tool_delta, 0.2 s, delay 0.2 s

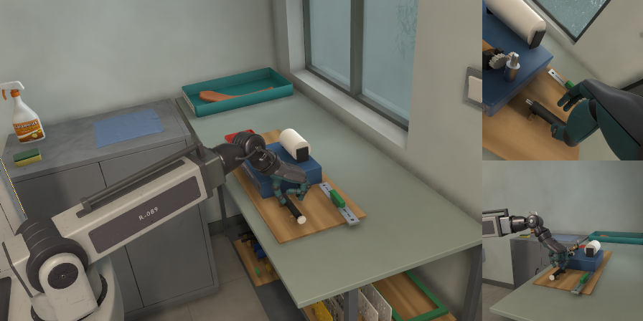R 58 726 1041, 0 100 0, 95 1 32, 34, tips 15 24 122, 24 73 122, 6 72 123, -9 31 79, -18 32 70. Camera 787, -6 49 87, 99 11 0

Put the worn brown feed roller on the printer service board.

R500499525500500500490t500506500i500496500m500493500r500500499l500501500
